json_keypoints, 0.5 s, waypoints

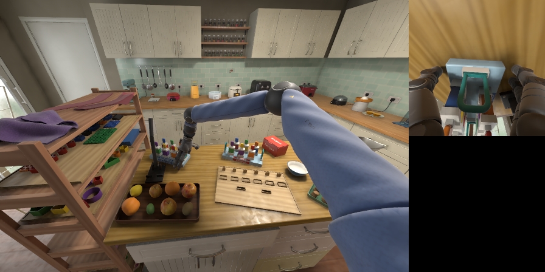R 905 67 29, 11 23 -97, -90 43 0, 150, tips 0 -87 176, 15 85 178, -15 85 178. Base. Head -5 30. Camera 149 -12 640, 86 -8 -50, -9 -100 0
{"arm": {"points": [892.1, 39.6, 145.0, 982.1, 30.4, 29.0, 828.7, 104.2, 29.0], "thumb": [0.0, -87.4, 176.3], "index": [15.2, 85.3, 177.9], "middle": [-15.2, 85.4, 177.9]}, "base": [0.0, 0.0, 0.000], "head": [-0.090, 0.515]}

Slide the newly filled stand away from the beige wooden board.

{"arm": {"points": [889.8, 34.7, 171.2, 979.5, 25.6, 55.2, 826.7, 99.1, 55.2], "thumb": [0.0, -87.3, 176.4], "index": [15.2, 85.2, 178.0], "middle": [-15.2, 85.3, 178.0]}, "head": [-0.088, 0.515]}
